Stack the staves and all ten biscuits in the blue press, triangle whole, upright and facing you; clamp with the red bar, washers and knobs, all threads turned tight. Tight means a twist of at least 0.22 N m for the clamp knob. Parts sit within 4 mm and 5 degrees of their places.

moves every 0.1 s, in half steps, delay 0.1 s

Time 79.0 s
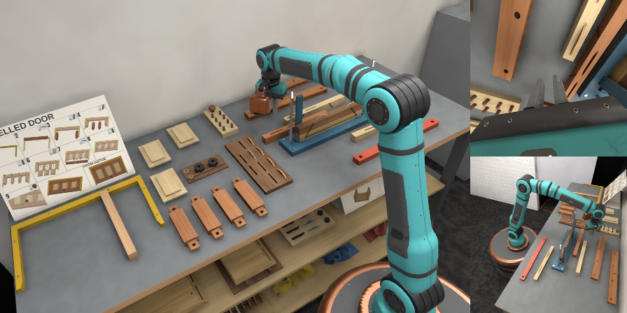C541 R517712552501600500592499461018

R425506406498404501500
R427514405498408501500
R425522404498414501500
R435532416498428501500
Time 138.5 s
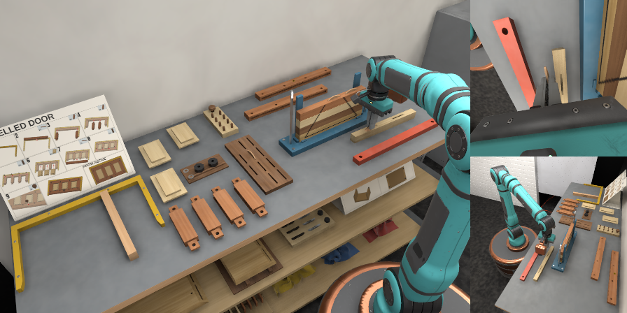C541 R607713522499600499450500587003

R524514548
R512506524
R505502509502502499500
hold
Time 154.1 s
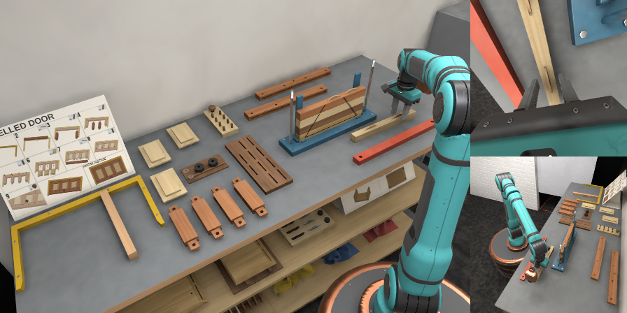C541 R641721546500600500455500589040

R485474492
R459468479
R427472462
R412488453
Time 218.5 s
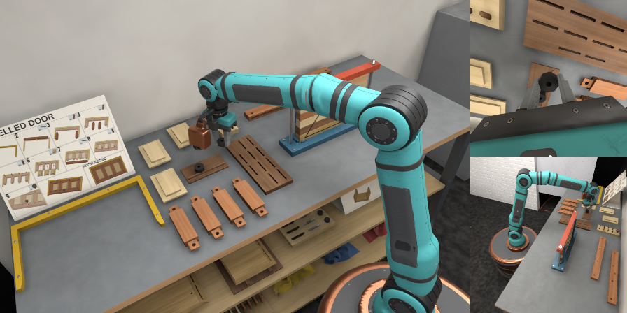C541 R474705505500600500584500446034

R617426566502492499500
R619428568502490499500
R621432568502490499500
R621432568502490499500
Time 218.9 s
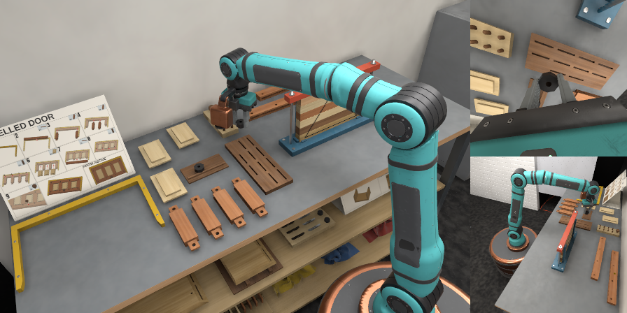C541 R491694515499600500587501451034

R623432567502490499500
R621432568500490497500
R621434568499490498500
R621434568499490498500
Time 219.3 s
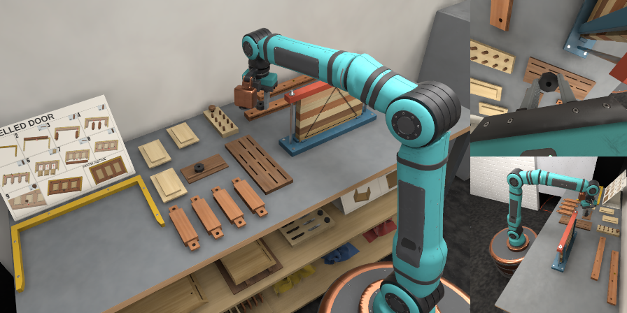C541 R510684526499600500590500456034

R621434568502490499500
R623432567502488499500
R623432570502488499500
R624434568502488499500
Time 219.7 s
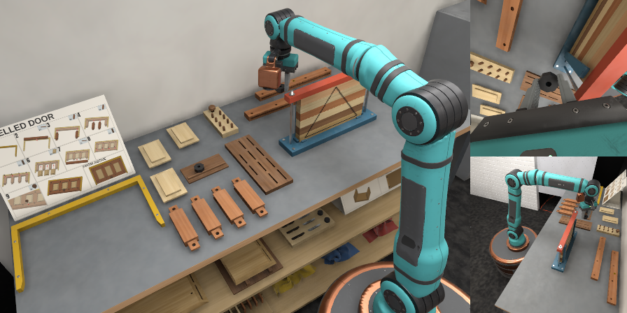C541 R528674536499600500592500461034

R624436568502490499500
R628440563502490499500
R631444561502490499500
R634452555502488499500
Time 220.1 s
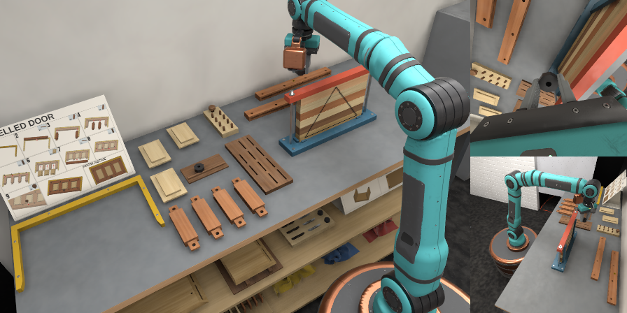C541 R547664547499600500594501467034

R639460551500490497500
R644468545500490497500
R647474539500490497500
R649484532500490500500
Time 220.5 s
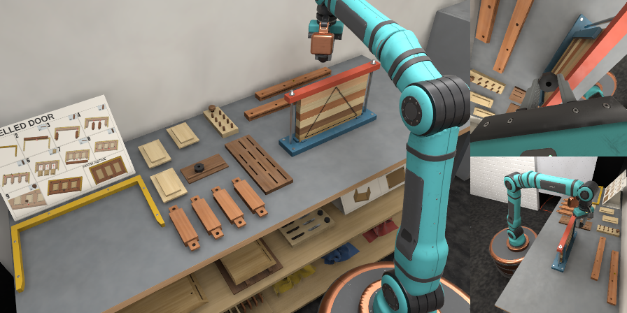C541 R568658555499600500596501472034

R651490526502492499500
R650500518502492499500
R650506511500494497500
R639512504500494497500
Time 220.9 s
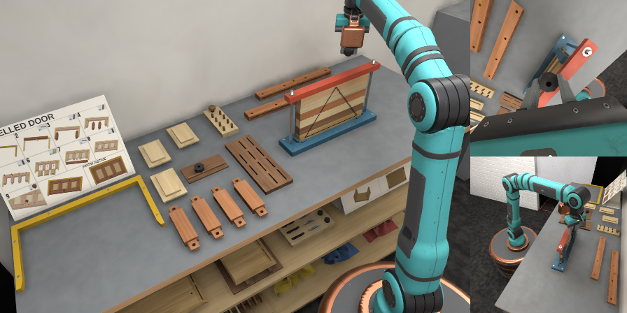C541 R591657559499600500597501477034

R622516503
R592516499
R563516497500498500500
R533510496
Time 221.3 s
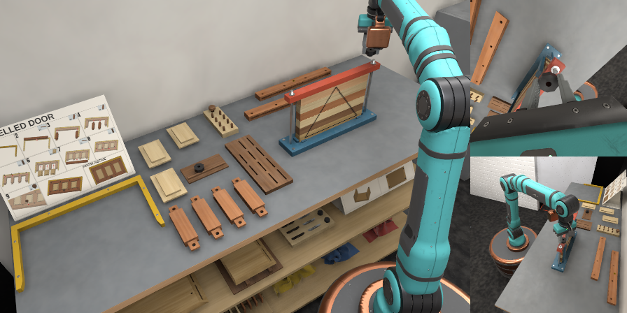C541 R610659560500600500598500479034

R516504497
hold
hold
hold
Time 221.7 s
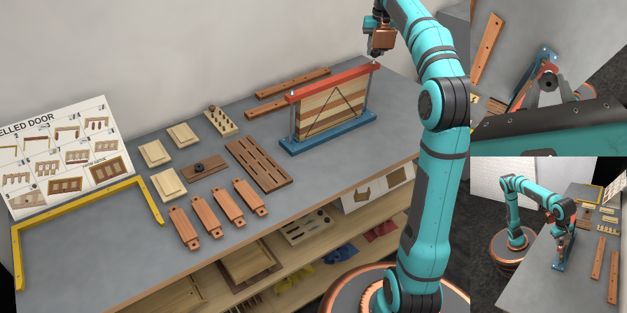C541 R613661560499600500598501480034

hold
hold
R497498497
R495498497
R493498495
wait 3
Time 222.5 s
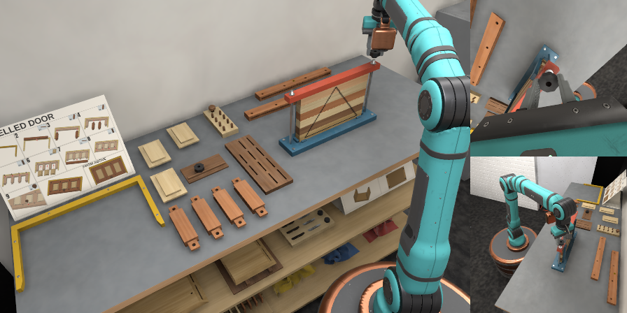C541 R612661560499600500598501480034

R500504497
R500512497
R500516497
R499514498
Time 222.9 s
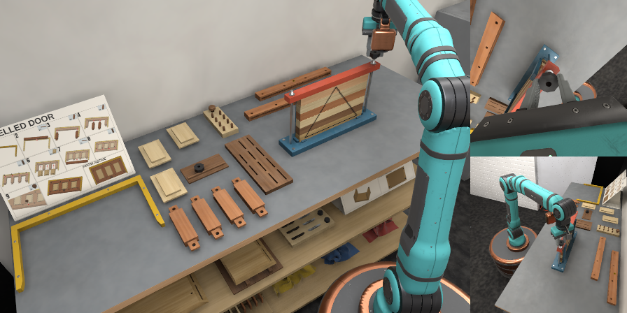C541 R613662560499600500598501480034

R499512498
R499512498
R497512497
R499510496
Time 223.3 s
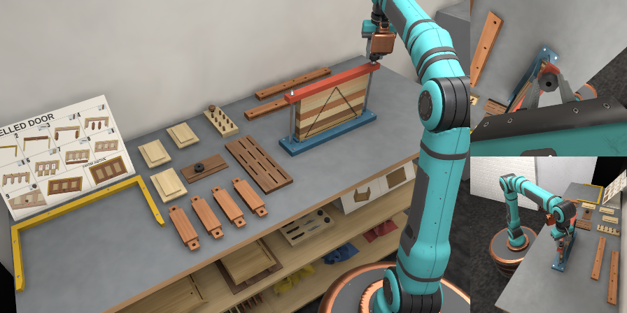C541 R613665560499600500598501480034

R499506496
hold
R497502497500500500500
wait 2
R497502497500542500500
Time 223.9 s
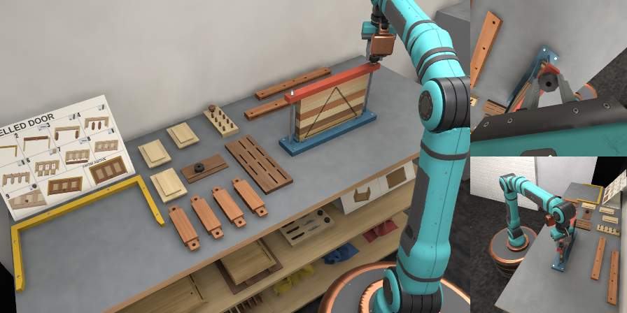C541 R613665560500600500598500480034

R497502497500586500500
R497502497500624500500
R497500497500640500500
R497500497500644500500
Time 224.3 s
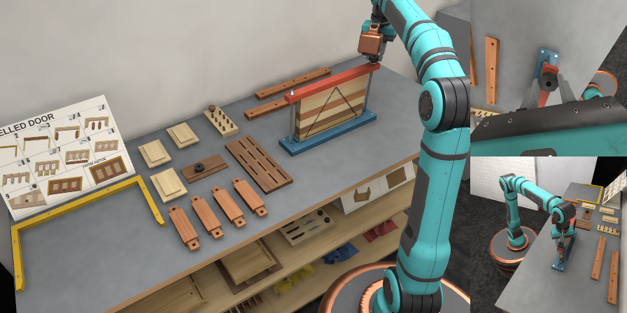C541 R613665560500600500581500441034

R497500497500646500500
R497500497500646500500
R497500497500648500500
R497500497500648500500
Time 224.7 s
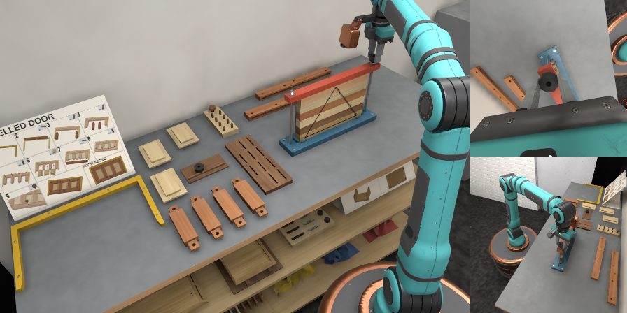C541 R613666560500600500516500401034

R497500497500648500500
R497500497500646500500
R497500497500646500500
R497500497500646500500
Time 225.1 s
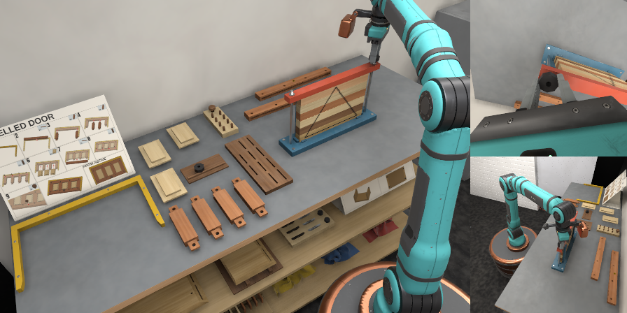C541 R613666560500600500441500419034

R497500497500646500500
R497500497500646500500
R497500497500646500500
R497500497500648500500
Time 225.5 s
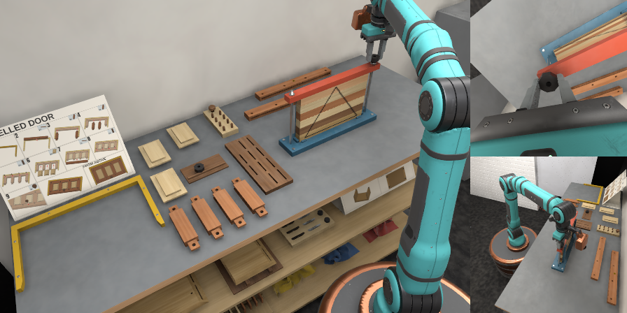C541 R613666560500600500401500484034

R497500497500648500500
R497500497500648500500
R497500497500646500500
R497500497500646500500
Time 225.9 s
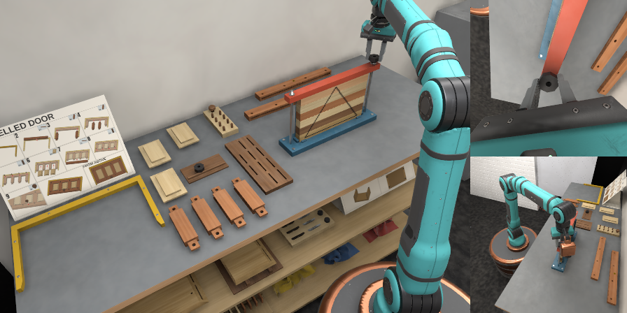C541 R613666560500600500419500559034

R497500497500646500500
R497500497500646500500
R497500497500648500500
R497500497500648500500
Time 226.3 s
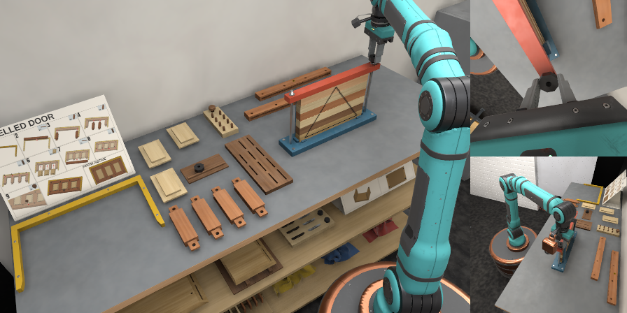C541 R613666560500600500484500599034

R497498497500648500500
R497498497500646500500
R497498497500646500500
R497498497500646500500
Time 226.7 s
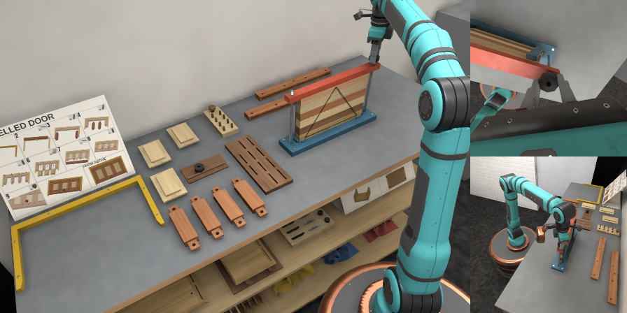C541 R613666560500600500559500581034

R497498497500640500500
R497498497500602500500
R497498497500560500500
hold
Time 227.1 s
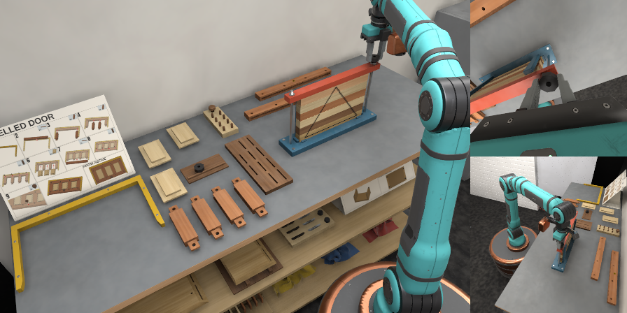C541 R613666560500600500597500525034

hold
hold
hold
R497498497500500500510
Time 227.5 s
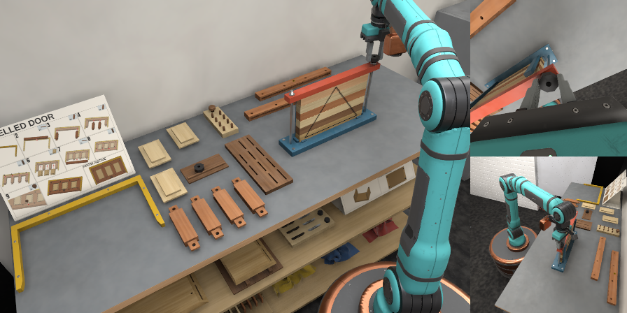C541 R613666560500600500598500519034

hold
hold
hold
R500498497500494500500
R499498498500456500500
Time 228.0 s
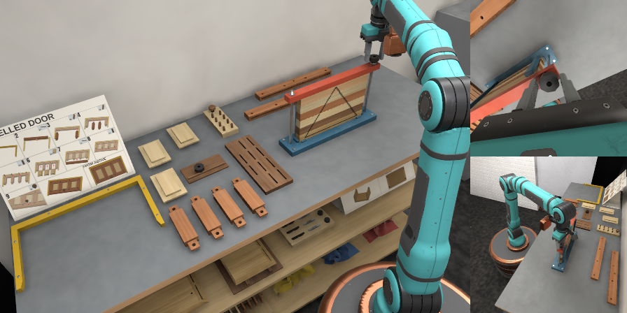C541 R613666560500600500598500519044

R499498498500414500500
R497498497500380500500
R497496497500364500500
R499496496502358499500
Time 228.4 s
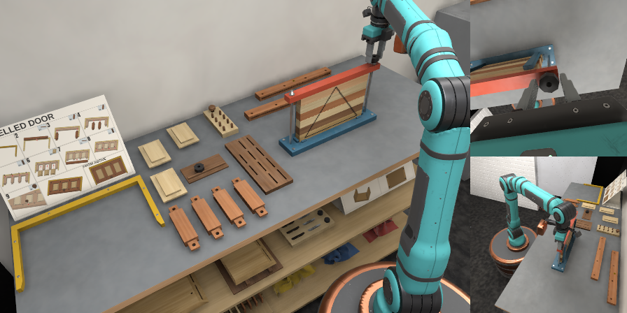C541 R613666560500600499581501559044

R500496497503354500500
R500498497501354502500
R499498498500354500500
R497498497500356500500
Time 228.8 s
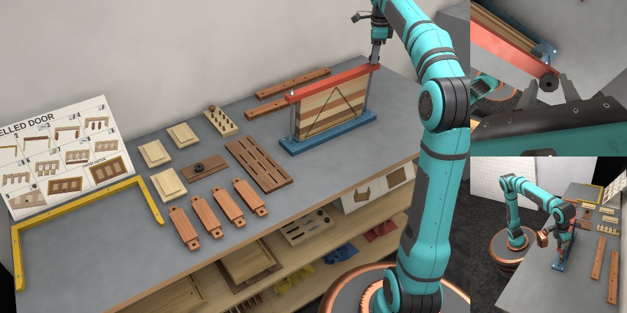C541 R613666560500600500516500599044

R497498497502356499500
R499496496503356500500
R499496496503354500500
R500496497501354502500
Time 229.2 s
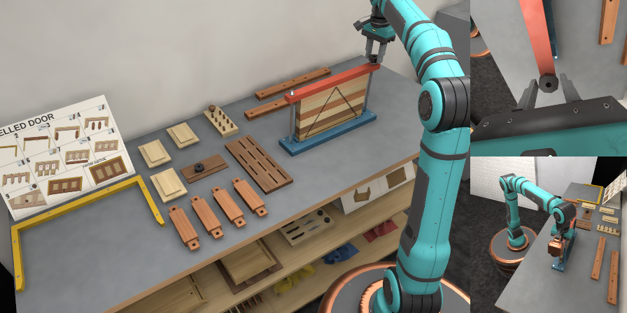C541 R613666560500600500442500581044

R499498498500354500500
R499498498500356500500
R499498498500356500500
R499496496500356500500
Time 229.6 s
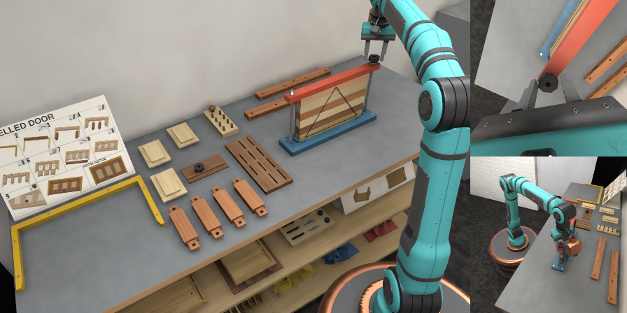C541 R613666560500600500401500516044

R499496496501354502500
R499496496501354502500
R499498498501354502500
R499498498500356500500
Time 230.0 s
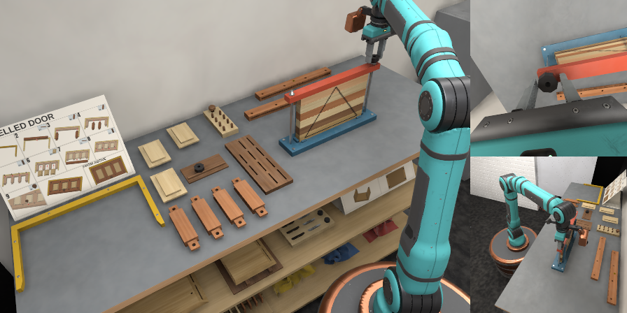C541 R613666560500600500419500442044

R499498498500356500500
R500496497500356500500
R500496497500354500500
R500496497500354500500
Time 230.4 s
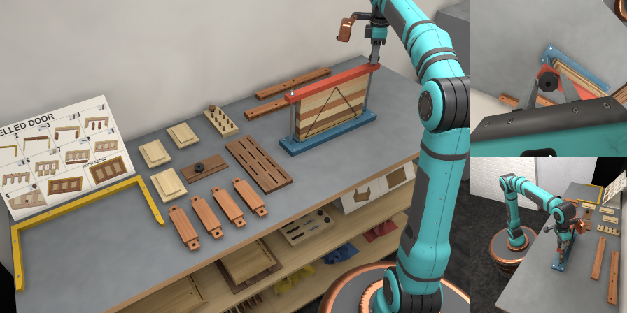C541 R613666560500600500483500401044

R497498497500354500500
R497498497500356500500
R497498497500362500500
R499496498500398500500
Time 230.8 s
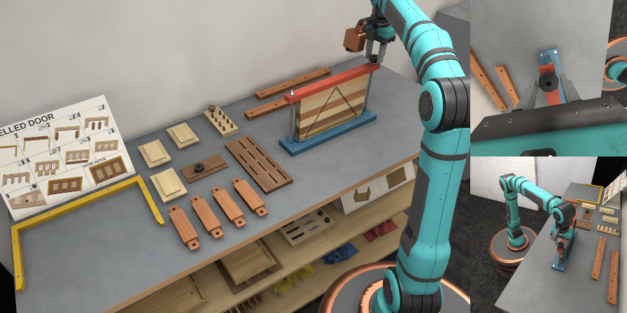C541 R613666560500600500558500419044

hold
hold
hold
R499498496
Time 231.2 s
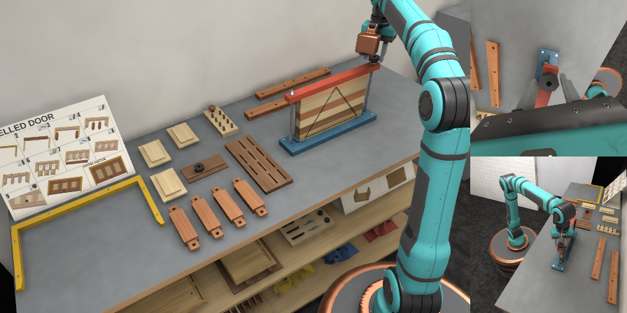C541 R613666560499600500582501443044

R499498496499500498460
R499498496500500500460
R499498498500500500465
hold
R499498498500508500500
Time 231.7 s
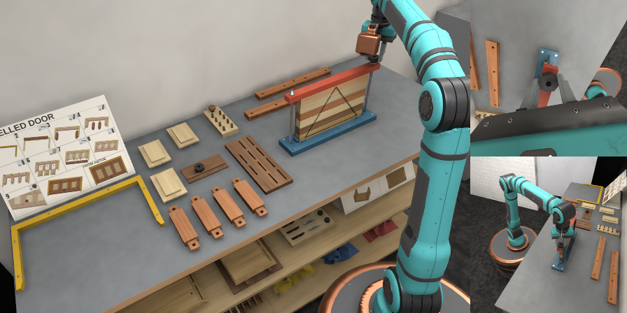C541 R613666560499600500583500444034

R499498498500546500500
R499498498500592500500
R497498497500628500500
R497498497500646500500
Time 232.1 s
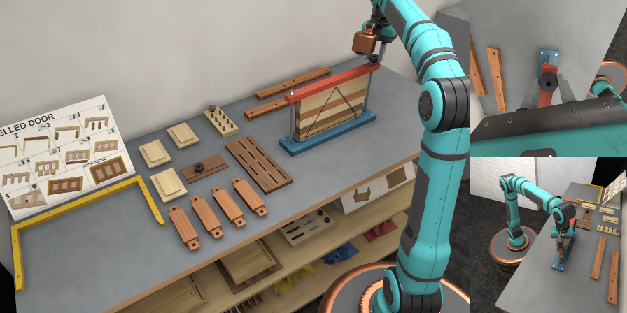C541 R613666560500600500571500429034

R497498497500652500500
R497498497500654500500
R499498496500654500500
R499496496500654500500
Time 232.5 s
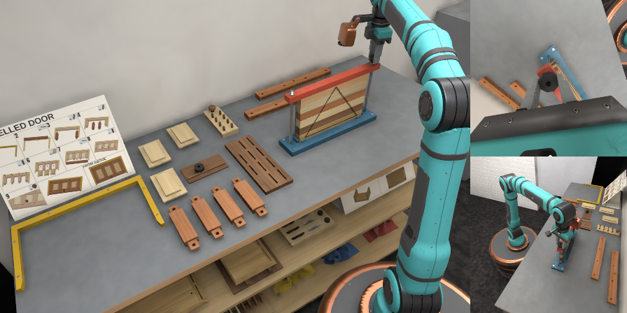C541 R613666560500600500499500400034

R499496496500654500500
R499496496500654500500
R499496496498654501500
R499496496498656501500
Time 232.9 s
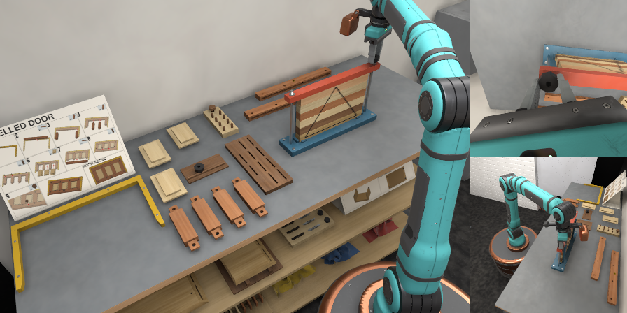C541 R613666560500600500425500434034

R499496496498656501500
R498496494500656500500
R496496495500654500500
R496496495500654500500
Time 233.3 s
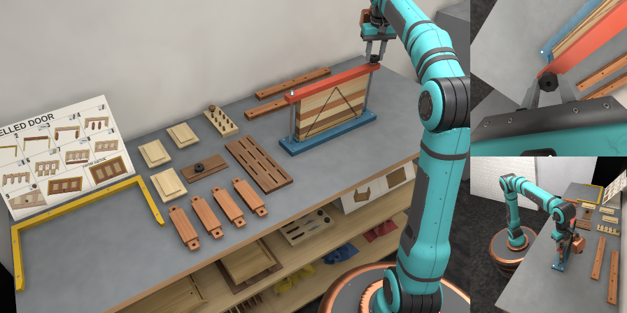C541 R613666560500600500401500511034

R496496495500654500500
R496496495500654500500
R496496495500654500500
R496496495500654500500
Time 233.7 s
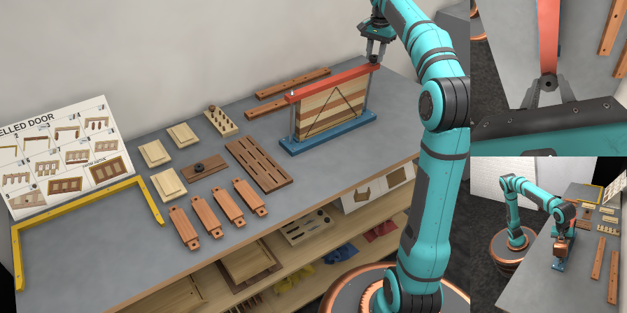C541 R613666560500600500442500581034

R496496495500656500500
R497496497501656502500
R497496497501656502500
R497496497500654500500
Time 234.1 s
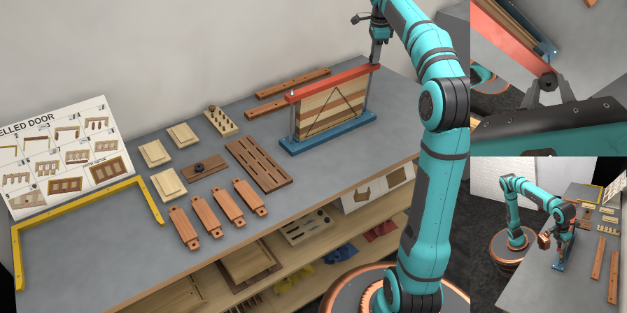C541 R613666560500600500521500598034

R496496498500654500500
R496496498500646500500
R496496498500608500500
R496494498500564500500
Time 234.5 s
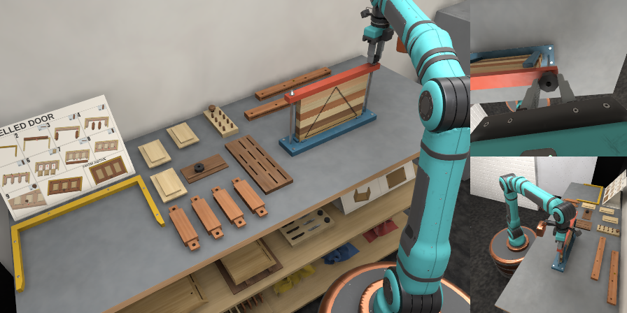C541 R613666560500600500586500550034

hold
hold
hold
hold
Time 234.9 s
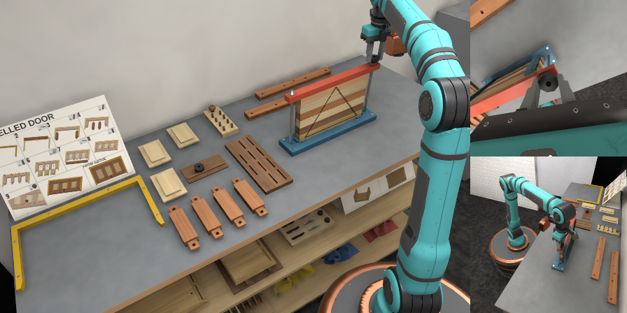C541 R613666560500600500597500525034

R497494497500498500510
hold
hold
R499498498
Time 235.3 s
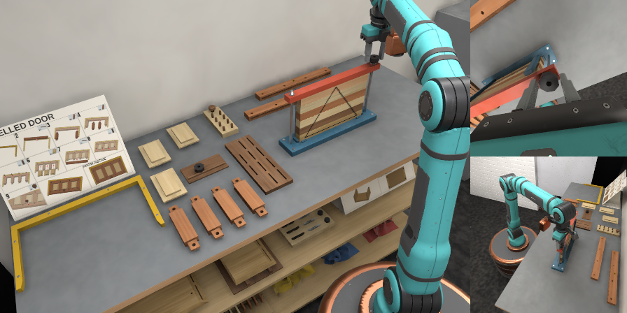C541 R612666560500600500597500525044

R499498498500492500500
R499498498500456500500
R500498497500414500500
R500498497503380500500
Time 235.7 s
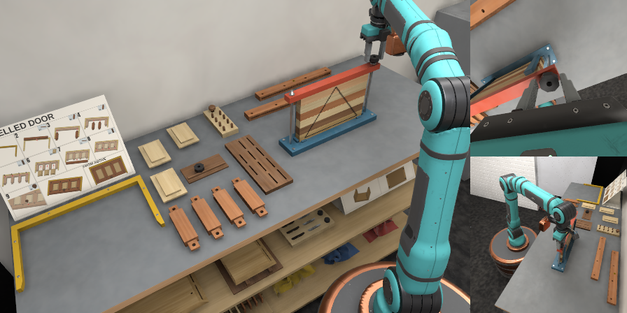C541 R612666560500600499595500530044

R499498496503364500500
R497496497502358499500
R497496497500356500500
R499496498500354500500
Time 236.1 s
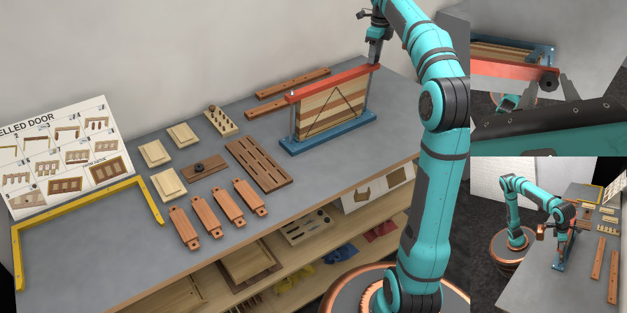C541 R613666560500600500556500583044

R499498498500354500500
R500498497502354499500
R499498496502356499500
R499498496501356502500
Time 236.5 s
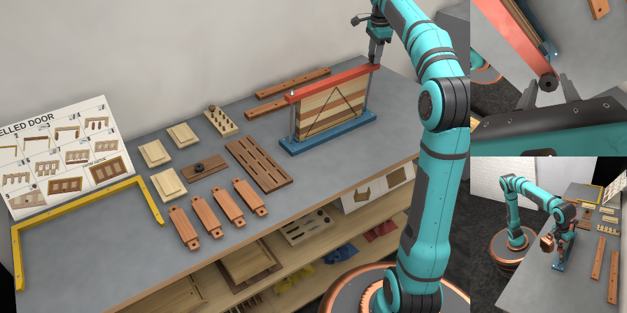C541 R613666560500600499481501598044

R499496496501356502500
R499496498501354502500
R499496498500354500500
R499496498502354499500
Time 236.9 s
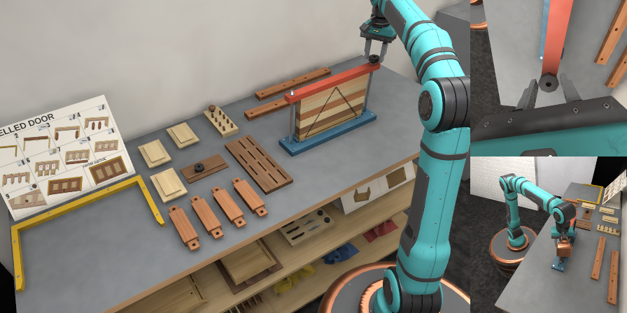C541 R613666560500600500417500556044

R497498497500356500500
R499498496501356502500
R499498496501356502500
R500498497501356502500
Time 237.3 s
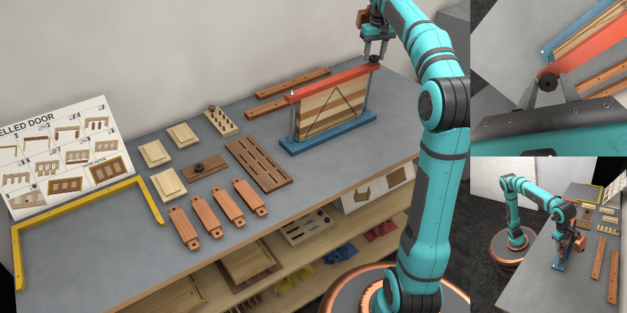C541 R612666560500600500402500481044

R500496497500354500500
R499496498500354500500
R499496498500354500500
R499498498500356500500
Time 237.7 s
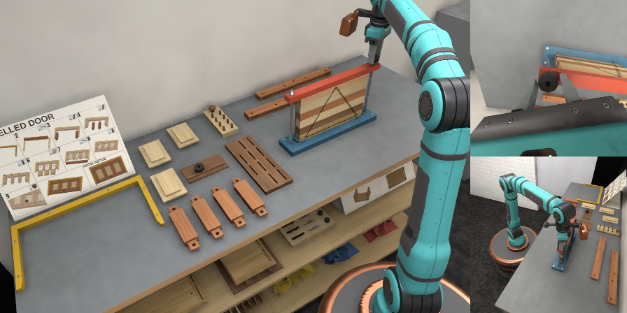C541 R613666560500600500444500417044

R500498497500356500500
R499498496500356500500
R497496497500354500500
R497496497500354500500
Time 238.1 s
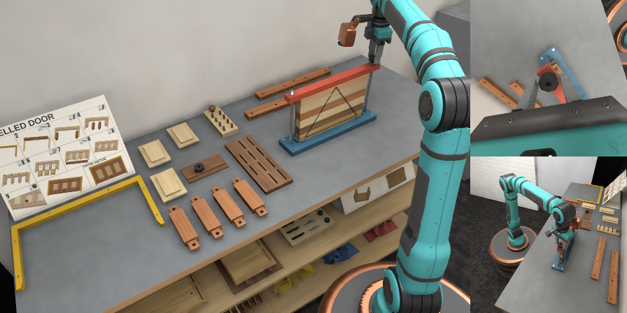C541 R613666560500600500519500402044

R499496498500362500500
R499498498499398498500
hold
hold
